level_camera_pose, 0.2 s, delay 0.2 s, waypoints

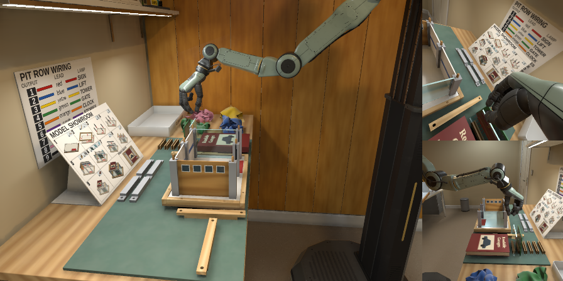R -91 360 1352, 8 100 1, -94 8 -34, 8, tips 19 42 148, 31 70 150, 9 70 150, -13 48 80. Base. Camera 581, -1 36 93, 100 3 0
R477590588508600501406508466008t500500500i500500500m500500500r500500500 B500500500

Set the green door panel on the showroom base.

R471589598514599500401514495008 B499500500
